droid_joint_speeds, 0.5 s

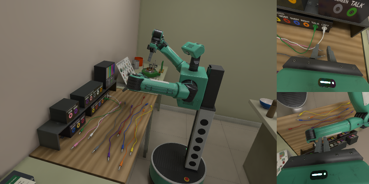R joints 124 14 -72 98 -62 88 -84, 410 91 453, 15 34 -93, 0 94 35, 5. L joints 102 27 -106 117 -131 79 99, 616 62 137, 71 1 -70, 2 -100 0, 28. Torso joints 598. Base. Camera 173 1435 785, 20 -89 -42, -96 -25 8

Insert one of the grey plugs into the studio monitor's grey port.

[0.00, 0.00, 0.00, 0.01, 0.00, 0.00, 0.00, 0.93, -0.04, 0.25, -0.08, 0.11, -0.13, -0.51, -0.46, 0.75, 0.003, 0.000, 0.000, 0.000]
